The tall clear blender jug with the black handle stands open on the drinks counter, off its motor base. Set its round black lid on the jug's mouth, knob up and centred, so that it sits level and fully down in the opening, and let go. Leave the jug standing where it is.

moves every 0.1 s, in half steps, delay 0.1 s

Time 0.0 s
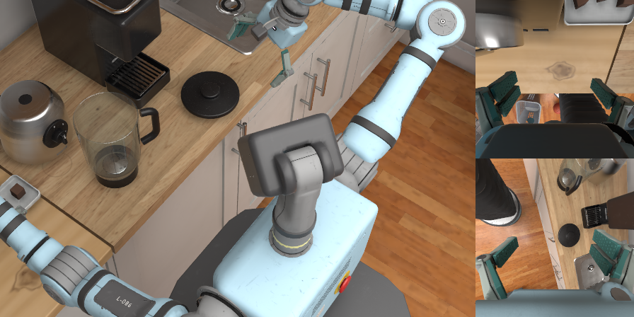C555 R513788511459591501438472573120e593742490 L387840429500600500559500580120e433797394

hold
R494518510497508503500
R484544530493518506500
R476564544490526509500
R474574550489530513500
R474572550490532513500
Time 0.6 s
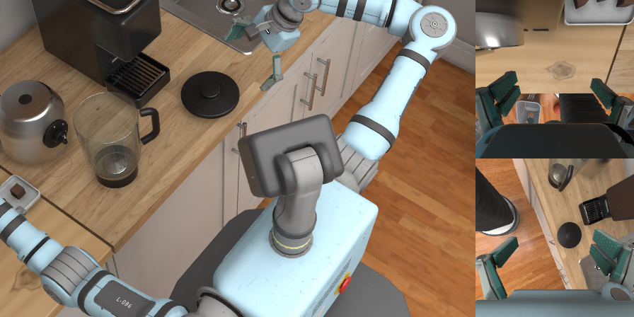C555 R509801519453588501454474585120e592757498 L387840429500600500559500581120e433798394

R475572548490534513500
R475572546492534516500e489596517
R474566544493532517500e497578507
R477564542495532517500e497556501
R479564543495532517500e494572498 Le500500500
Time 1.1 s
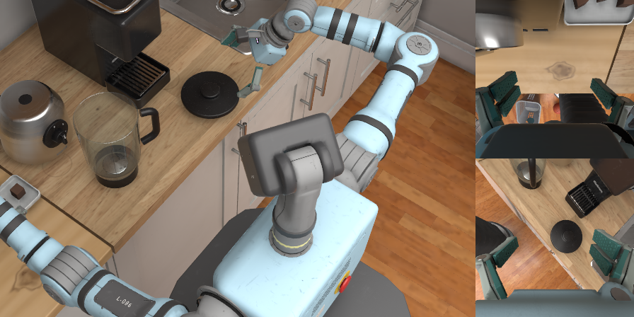C555 R502820532442581509485479596120e590777501 L387840429500600500559500581120e433798394

R479564543495534517500
R480556546497534518500
R481564542496532520500
R482560540498532521500
R485556537499532519500
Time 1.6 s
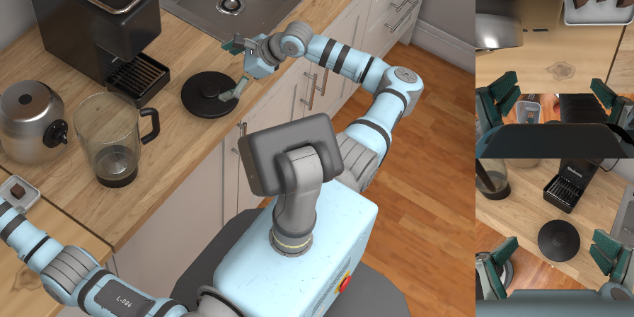C555 R497837543432570523517485597120e586801497 L387840429500600500559500581120e433797394

R488550532500530517500
R491536522501522513500
R496516509
hold
R502500501500502500500
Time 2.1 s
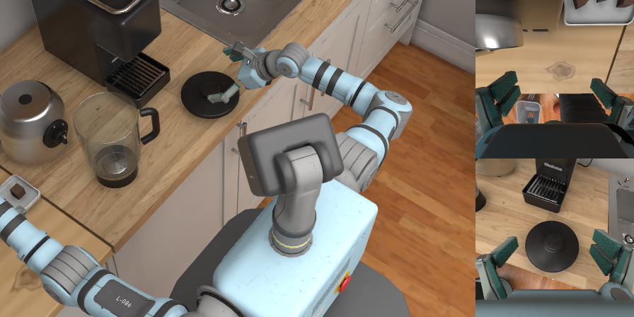C555 R495845548430564533533487594120e584810494 L387840429500600500559500581120e433797394

R500500500500502500460
R494512504501500503460
R485534511505500509460
R482546512505500510469
R486544508503500508500
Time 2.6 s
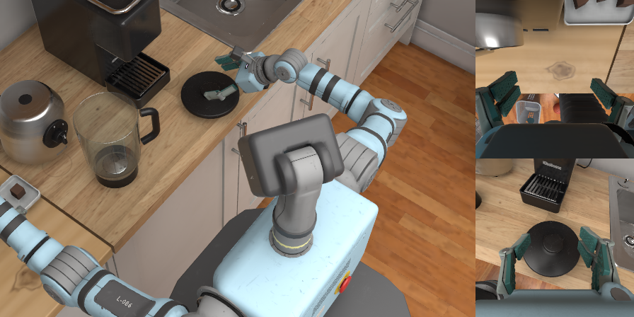C555 R493852550427560534533487593074e580817491 L387840429500600500559500581120e433797394

R491536505
R495530502
R498518499
R500506500
hold
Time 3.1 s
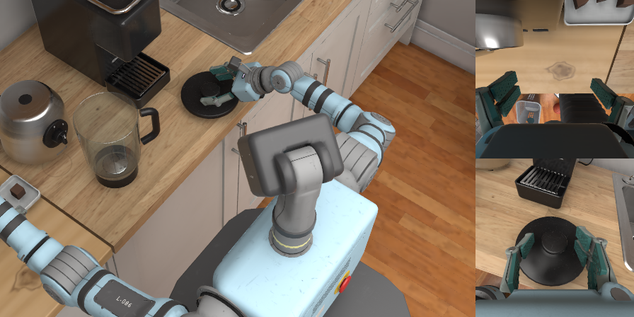C555 R491858551427558535533487593074e576822489 L387840429500600500559500581120e433797394

hold
R500500500500500500460
R501500498500500500460
R501498498500500500460
R500498500
hold
R500500500500500500460
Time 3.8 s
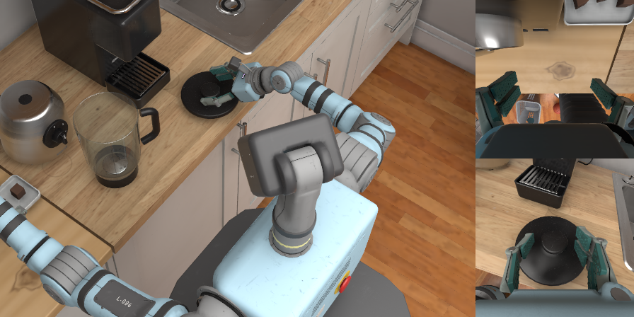C555 R491858551427558535533487593066e576822489 L387840429500600500559500581120e433797394

R500500500500500500460
R500500500500500500490
R500500500500500500490
R498482499500498500490
R499456497500494500500
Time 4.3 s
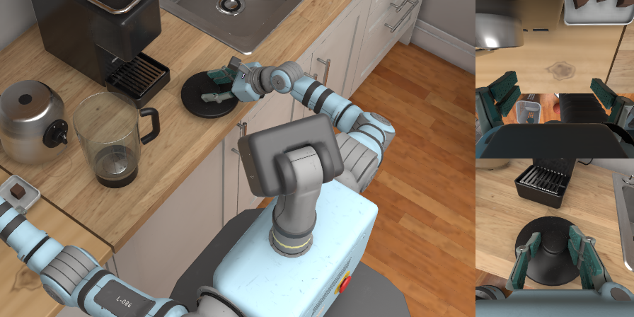C555 R491857551426558534533487593051e576821489 L387840429500600500559500581120e433797394

R494430493500488500500
R488408487499482502500
R478398479499478502500
R470398471501476503500
R463404464501476503500
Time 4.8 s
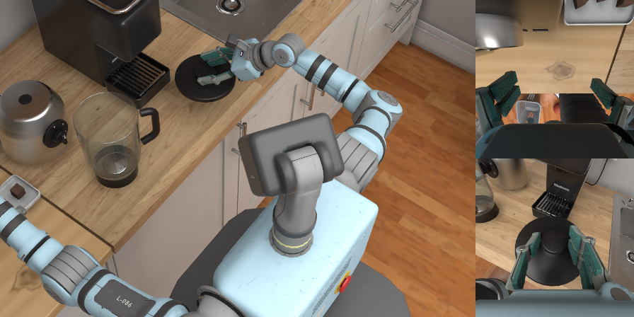C555 R487833546422558522518487597051e578810497 L387840429500600500559500581120e433797394

R457410457499476502500
R452414451499476502500
R448416447500478500500
R443422443499478502500
R439426442501476503500
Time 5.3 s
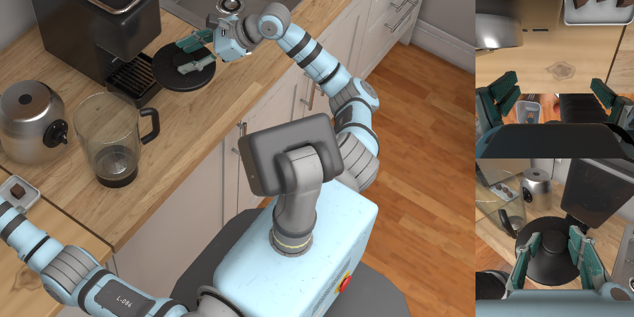C555 R474810533419559506498487599051e561810502 L387840429500600500559500581120e433797394

R446438447501480503500
R454450454499486502500
R469466469499490502500
R489484485
R499496497
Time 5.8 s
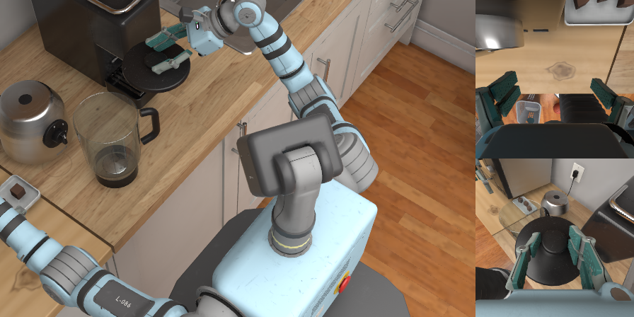C555 R463799523419558496486487598051e544809502 L386840429500600500559500581120e433797394

hold
hold
R483500483500498500500
R459502456500494500500
R439504435500492500500
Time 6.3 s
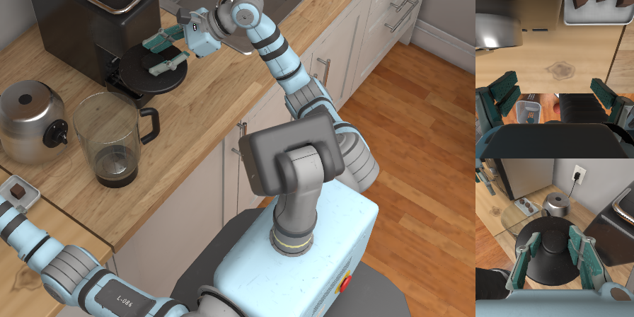C555 R459800519419558494484487598051e539811500 L387840429500600500559500581120e433797394

R430504425500490500500
R427506422500492500500
R430508425
R446516440
R463526458
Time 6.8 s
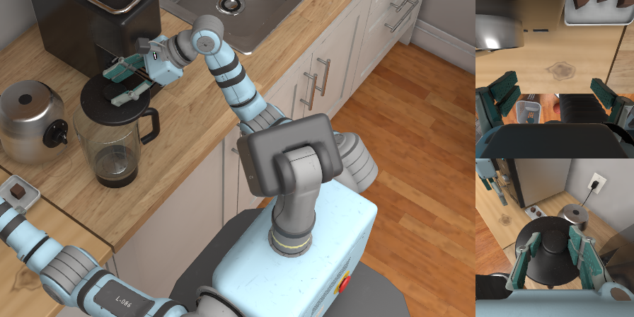C555 R440803500419558490479487597051e517817486 L386840429500600500559500581120e433797394

R482530476
R495530491
R500526500
R502520501
R502512501
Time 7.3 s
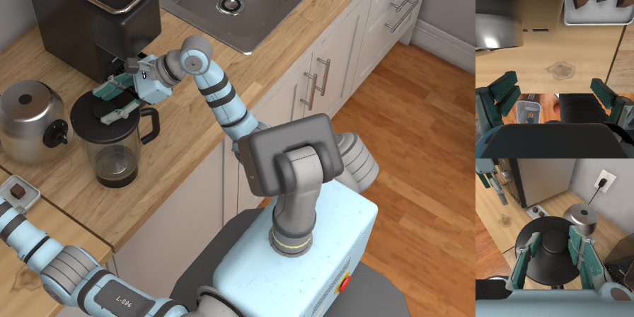C555 R438810497419558490479487597051e516822480 L387840429500600500559500580120e433797394

hold
hold
hold
R500506500501500498540
R500506500501500498540
R500506500501500498540
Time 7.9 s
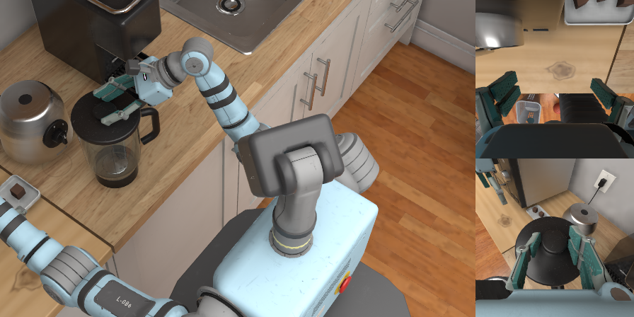C555 R438810497419558490479487597055e517823480 L387840429500600500559500581120e433797394

R500500500501500498540
R502498501500500500540
R502498501500500500524
hold
hold
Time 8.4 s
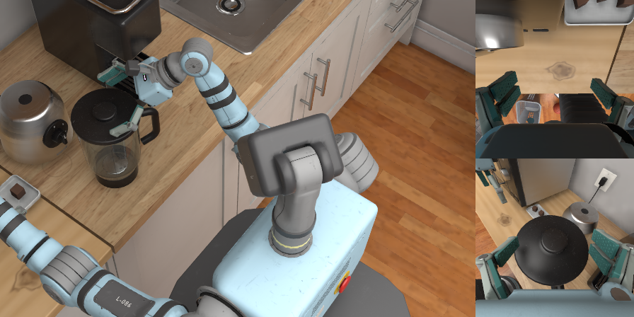C555 R438811497419558490479487597120e517822480 L387840429500600500559500581120e433797394

hold
R504486500
R514464501
R533444504
R552432505
R562436507
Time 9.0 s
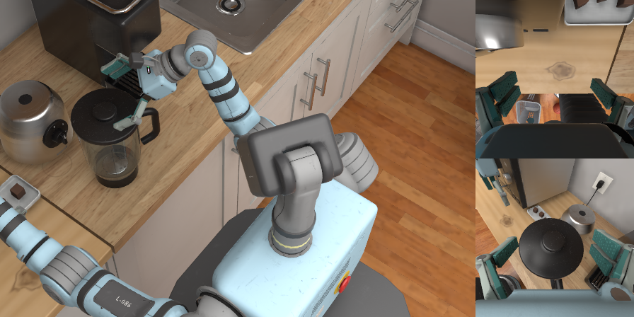C555 R443802498419558491479486597120e519817487 L386840429500600500559500581120e433797394

R561446509
R543466506
R518486503
hold
hold
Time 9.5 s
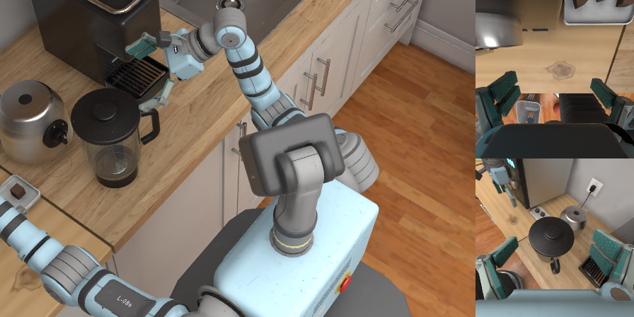C555 R454792499419558491479486597120e525812495 L387840429500600500559500581120e433797394

hold
hold
hold
R503498499
hold
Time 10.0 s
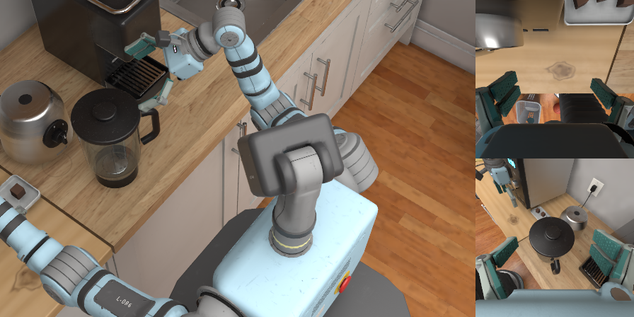C555 R454792499419558490479487597120e525812495 L387840429500600500559500581120e433797394

hold
hold
hold
hold
hold
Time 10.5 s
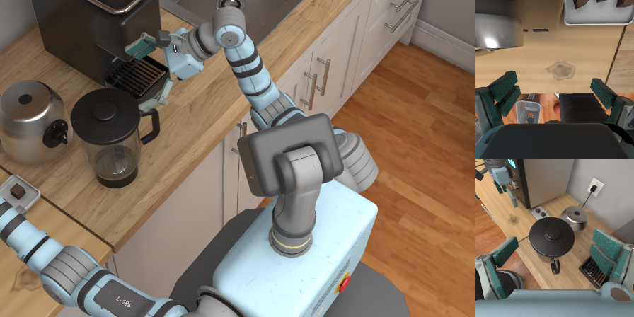C555 R454792499419558490479487597120e525812495 L387840429500600500559500580120e433797394

hold
hold
hold
hold
hold
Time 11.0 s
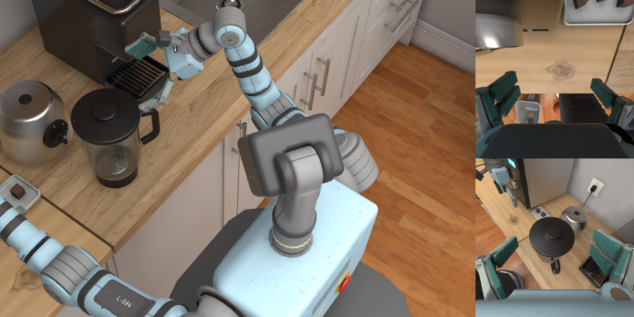C555 R454792499419558490479487597120e525812495 L387840429500600500559500581120e433797394

done
